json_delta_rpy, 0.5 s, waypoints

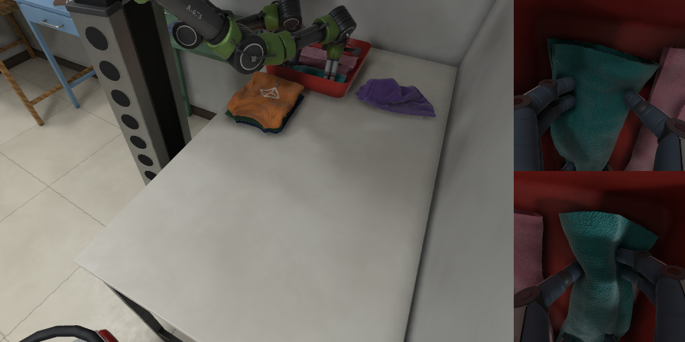R 465 309 31, 0 0 -100, 4 -100 0, 39, tips 0 -27 145, 12 27 146, -12 32 146. L 317 337 32, 0 0 -100, 18 98 0, 56, tips 0 37 145, 12 -36 146, -12 -36 146. Base. Camera 509 -736 659, -20 62 -76, 95 30 0

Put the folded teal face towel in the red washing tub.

{"right": {"position": {"x": 0.2, "y": 0.2, "z": 31.5}, "rotation": {"roll": 0.1, "pitch": 0.0, "yaw": 0.0}, "thumb": {"thumb_x": 0.0, "thumb_y": 0.1, "thumb_z": 0.0}, "index": {"index_x": 0.0, "index_y": -1.0, "index_z": -0.1}, "middle": {"middle_x": 0.0, "middle_y": -0.4, "middle_z": 0.2}}, "left": {"position": {"x": 0.1, "y": 0.4, "z": 31.6}, "rotation": {"roll": 0.1, "pitch": 0.0, "yaw": 0.0}, "thumb": {"thumb_x": 0.0, "thumb_y": 0.1, "thumb_z": 0.0}, "index": {"index_x": 0.0, "index_y": 0.5, "index_z": 0.0}, "middle": {"middle_x": 0.0, "middle_y": -0.8, "middle_z": -0.3}}, "base": {"forward": 0.0, "left": -0.1, "turn_left": 0.0}}
